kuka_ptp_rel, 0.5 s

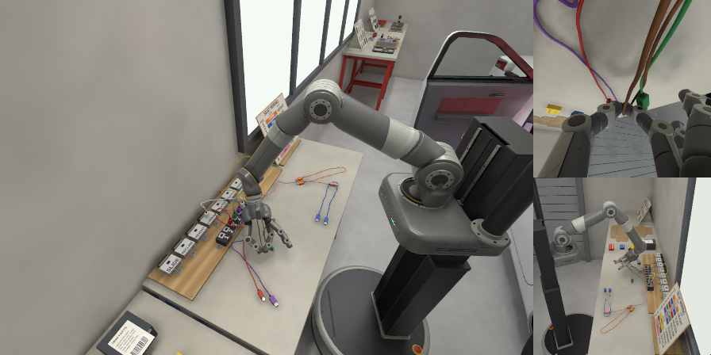R joints 12 59 0 91 22 68 102, 578 43 87, -18 60 -78, -96 -28 0, 0, tips 0 -11 176, 30 100 173, 0 7 179, -30 101 173. Torso joints 894. Base. Camera 528 639 951, 4 -76 -65, -100 -4 -1

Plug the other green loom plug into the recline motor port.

; hold
